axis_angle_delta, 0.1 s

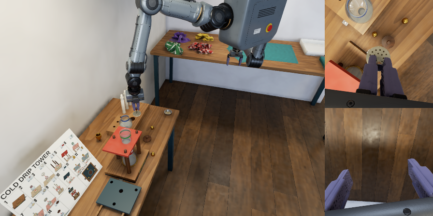R 329 -380 910, 0 1 -100, 58 82 0, 94. L 136 661 1006, 13 -5 -99, -36 -93 0, 12. Base. Camera -756 1049 1763, 66 -42 -62, -54 -84 -1

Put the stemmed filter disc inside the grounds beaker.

right position: 0.0 0.0 0.0
left position: -3.1 3.3 2.4; gripper: 0.0
base: 0.0 0.0 0.0
